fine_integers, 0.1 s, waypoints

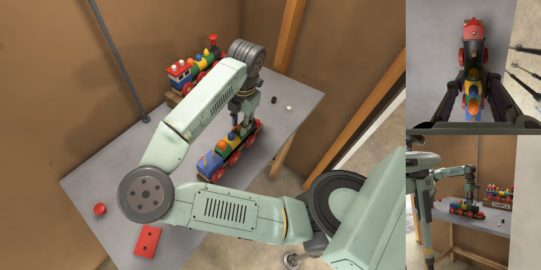R 548 -137 120, 0 0 -100, -100 -1 0, 32. Base. Camera 303 227 667, 46 -38 -81, -72 -69 -9
54801,-13744,12033,22279,-22135,-22,3189,0,0,0

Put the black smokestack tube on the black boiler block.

54806,-13741,13305,22264,-22167,5,3191,10,-71,-5
